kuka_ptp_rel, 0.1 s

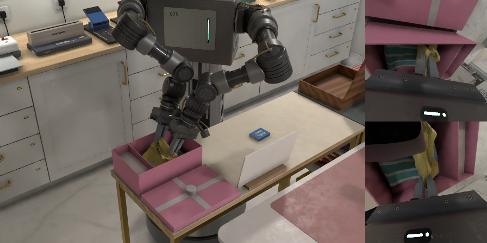R joints 101 -15 -127 107 -72 -17 159, 472 -34 96, 43 -19 -88, 70 -55 46, 8. L joints 90 20 -113 106 -43 -20 38, 531 39 97, 28 -38 -88, 69 -55 46, 7. Torso joints 769. Base. Camera 1780 423 1053, -81 -23 -54, -26 97 -1

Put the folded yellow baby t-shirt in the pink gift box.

R: PTP_REL {A1 -0.22, A2 0.35, A3 0.15, A4 0.16, A5 0.37, A6 -0.19, A7 -0.14}
R: GRIP(5.6)
L: PTP_REL {A1 -0.11, A2 -0.13, A3 -0.06, A4 -0.18, A5 -0.29, A6 0.37, A7 0.18}
L: GRIP(5.6)
